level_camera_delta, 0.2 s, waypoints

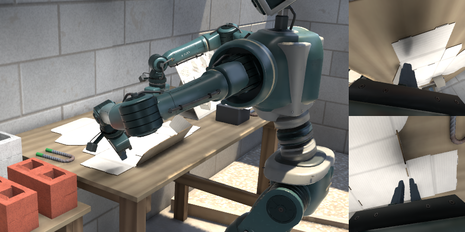R -50 542 1720, -1 100 1, 52 0 85, 15. L -143 568 1367, 18 84 52, -55 -35 76, 0. Base. Camera 1398, 1 30 95, 100 -4 0

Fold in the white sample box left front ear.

R480520440500500500553 L550520490511467494500 B500500500
